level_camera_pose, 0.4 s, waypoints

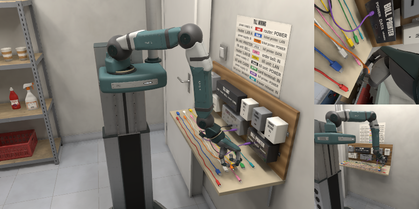R 296 723 902, -1 88 -48, 99 7 12, 1, tips 17 34 107, 19 56 108, 7 45 63. Base. Camera 1664, -1 41 91, 100 3 0
R574681476499588452599507512001t500500500i500500500m500500500 B500500500

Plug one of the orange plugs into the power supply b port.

R576671490501585447591521535001t502512495i502488493
